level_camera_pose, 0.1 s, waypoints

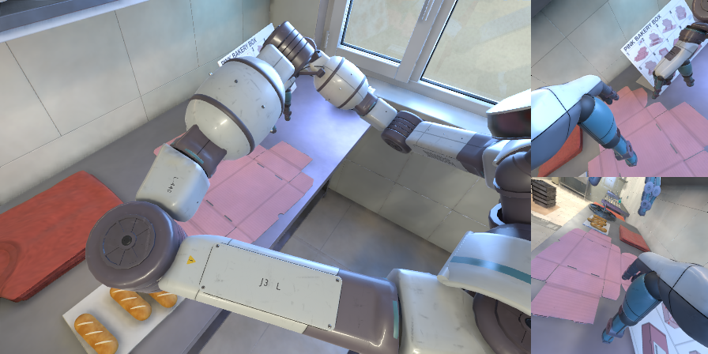R 53 639 870, -6 99 -15, -81 -13 -58, 83, tips 21 -14 152, 22 125 154, 8 54 93. L -11 479 676, 0 100 0, 69 0 -72, 119, tips 22 14 152, 30 -130 154, 6 -130 154. Camera 738, 3 73 68, 100 -4 0
R513660468494599485419487442083t500500500i500500500m500500500 L497620419500600500569500428119t500500500i500500500m500500500

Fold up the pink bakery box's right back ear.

R503656459493599490431488429084i500504498m500500499
